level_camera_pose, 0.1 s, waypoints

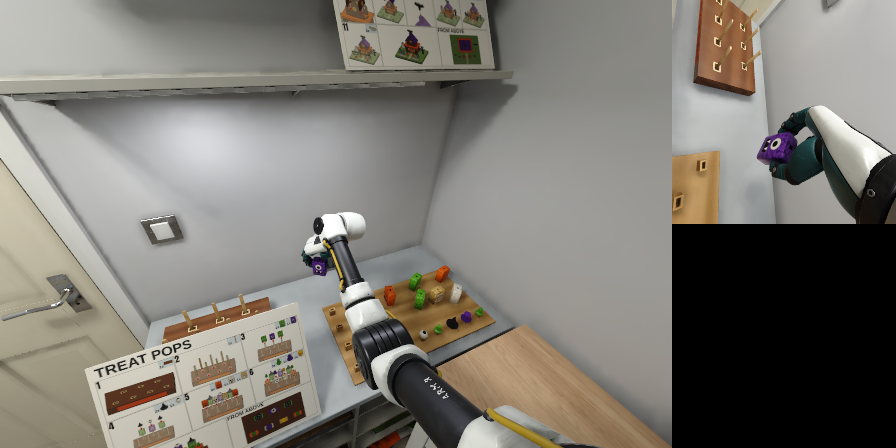R -55 558 616, 7 96 27, -97 0 26, 41, tips 15 18 124, 23 74 125, 6 74 125, -10 43 56, -22 42 51. Base. Head -23 33. Camera 759, 0 55 84, 100 0 0
R486640404507596527403500526041t500500500i500500500m500500500r500500500l500500500 B500500500 E500500

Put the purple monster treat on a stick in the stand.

R483638405503596528401500512027t501511498i499494499m500494498 B500499500
